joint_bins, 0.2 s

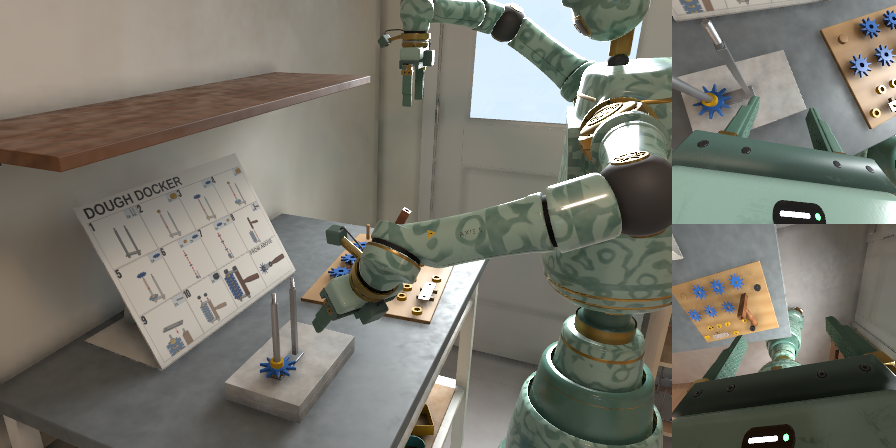R joints 134 23 -107 80 -95 116 -165, 495 -120 361, 0 0 -100, 0 -100 0, 110. L joints 59 94 -73 94 136 -47 137, 452 508 100, 52 -36 -78, -57 -82 -1, 66. Torso joints 340. Base. Camera 179 1216 552, 34 -87 -36, -93 -36 -1

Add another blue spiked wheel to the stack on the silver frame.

128 128 128 128 128 128 128 255 127 119 134 144 112 126 138 152 128 128 128 128
